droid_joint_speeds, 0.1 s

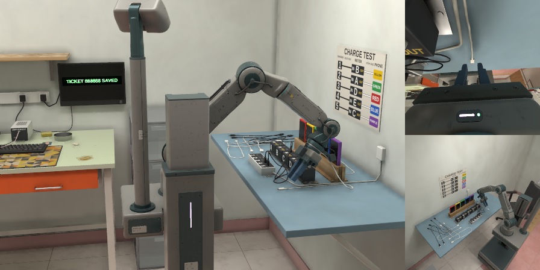R joints 107 37 10 92 -13 88 -6, -50 -410 50, -5 60 -80, -100 -7 1, 24. Torso joints 410. Base. Camera -1716 242 670, 95 -18 -25, -18 -98 0

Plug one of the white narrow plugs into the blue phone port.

[0.09, -0.07, -0.05, 0.28, 0.13, -0.21, 0.08, 0.78, 0.000, 0.000, 0.000, 0.00]
